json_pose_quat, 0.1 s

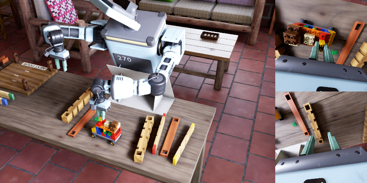R 383 -338 311, 1 -2 -100, -8 -100 1, 42. L 524 -6 141, 1 0 -100, -7 -100 0, 15. Base. Camera 1619 722 1244, -74 -34 -58, -40 92 -2
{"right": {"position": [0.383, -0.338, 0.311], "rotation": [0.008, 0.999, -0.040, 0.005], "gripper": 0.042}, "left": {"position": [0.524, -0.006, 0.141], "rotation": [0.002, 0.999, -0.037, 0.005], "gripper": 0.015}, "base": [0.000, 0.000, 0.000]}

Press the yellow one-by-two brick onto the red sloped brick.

{"left": {"position": [0.525, -0.006, 0.138], "gripper": 0.000}}
